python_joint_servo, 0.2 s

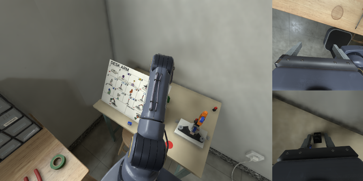R joints 64 48 -6 52 -3 50 -3, 300 -786 20, 9 -19 -98, -90 -44 0, 46. L joints -28 -34 -50 112 -45 85 -7, 190 469 235, 0 0 -100, 17 -99 0, 110. Torso joints 422. Base. Camera 15 -67 714, 37 -56 -74, -83 -56 0
right.servo_j([1.125, 0.839, -0.097, 0.903, -0.056, 0.868, -0.048])
right.gripper.move(0.046)
left.servo_j([-0.496, -0.602, -0.881, 1.961, -0.784, 1.489, -0.121])
left.gripper.move(0.110)
torso.move(0.422)
base.move(0.000, 0.000, 0.000)

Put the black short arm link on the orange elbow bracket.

right.servo_j([1.126, 0.847, -0.097, 0.900, -0.056, 0.862, -0.048])
